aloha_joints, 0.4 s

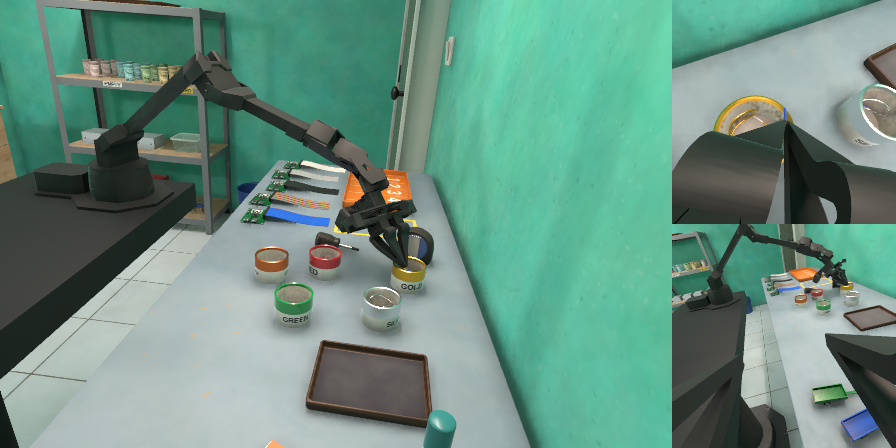R joints -1 -15 143 81 74 49, 307 -283 221, 14 95 -29, 99 -12 9, 66. L joints 12 51 59 38 39 123, 698 255 54, 48 -49 -73, -72 -70 0, 1. Camera 624 -410 407, -6 91 -40, 99 10 7
[0.208, 0.890, 1.022, 0.657, 0.678, 2.147, 0.01, -0.026, -0.257, 2.491, 1.407, 1.295, 0.856, 1.00]

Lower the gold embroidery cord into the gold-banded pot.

[0.202, 0.913, 0.955, 0.595, 0.729, 2.211, 0.00, -0.026, -0.257, 2.491, 1.407, 1.295, 0.856, 1.00]
